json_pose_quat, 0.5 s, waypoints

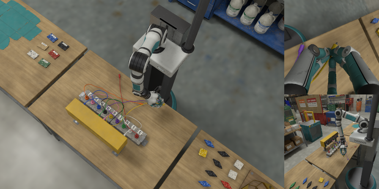R 245 231 123, -36 59 -73, 93 30 -21, 8, tips 0 -12 145, 9 -3 144, 6 9 144, -6 11 145, -11 -6 145. Base. Camera 1022 525 1965, -37 -22 -90, -61 79 6
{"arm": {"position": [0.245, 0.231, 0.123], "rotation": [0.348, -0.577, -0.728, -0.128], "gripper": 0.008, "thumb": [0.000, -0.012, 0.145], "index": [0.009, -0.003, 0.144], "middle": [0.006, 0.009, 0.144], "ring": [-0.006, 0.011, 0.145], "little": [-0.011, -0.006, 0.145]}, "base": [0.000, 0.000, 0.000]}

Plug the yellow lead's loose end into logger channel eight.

{"arm": {"position": [0.329, 0.125, 0.167], "rotation": [0.299, -0.763, -0.528, -0.225], "gripper": 0.000, "thumb": [0.000, -0.008, 0.143], "index": [0.003, -0.001, 0.141], "middle": [0.003, 0.005, 0.141], "ring": [-0.003, 0.005, 0.141], "little": [-0.005, -0.002, 0.141]}}
